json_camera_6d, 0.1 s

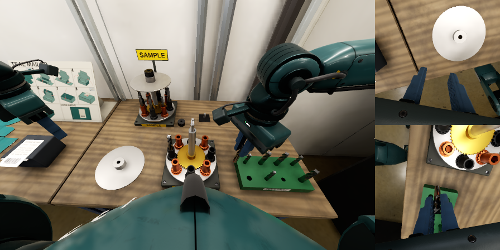R 144 65 334, 1 69 72, -38 -66 64, 11. L -359 16 341, 0 69 72, 85 38 -37, 36. Base. Camera 487, 0 -69 -72
{"right": {"position": [0.144, 0.065, 0.334], "rotation": [-0.925, 0.278, -0.258, -0.379, -0.664, 0.645], "gripper": 0.011}, "left": {"position": [-0.359, 0.016, 0.341], "rotation": [0.533, -0.613, 0.583, 0.846, 0.383, -0.371], "gripper": 0.036}, "base": [0.000, 0.000, 0.000]}

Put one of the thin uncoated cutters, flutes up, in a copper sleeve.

{"right": {"position": [0.092, 0.063, 0.340], "rotation": [-0.905, 0.307, -0.296, -0.426, -0.652, 0.628], "gripper": 0.000}, "left": {"position": [-0.359, 0.016, 0.341], "rotation": [0.533, -0.614, 0.582, 0.846, 0.383, -0.371], "gripper": 0.036}, "base": [0.000, 0.000, 0.000]}
